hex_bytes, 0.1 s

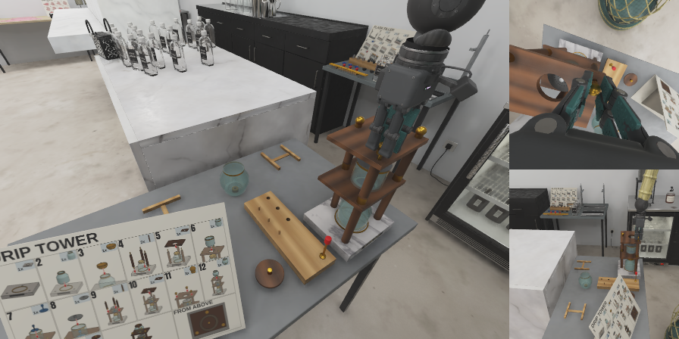R 256 255 393, 0 100 1, -83 1 -56, 17. Camera 1382, 0 64 77, 100 0 0

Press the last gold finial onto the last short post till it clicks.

8097FB816800800800FFA
